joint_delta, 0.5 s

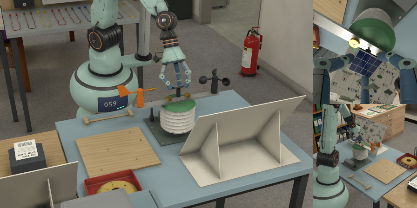R joints -29 1 125 -34 27 -34, 407 170 229, 43 2 -90, 0 100 2, 56, tips 0 -33 145, 33 19 146, -32 19 146. Torso joints 260. Base. Camera 1753 -447 979, -81 32 -49, 37 93 0

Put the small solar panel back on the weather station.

R501505508483488518485t500515495i469489488m530488488 B500500500
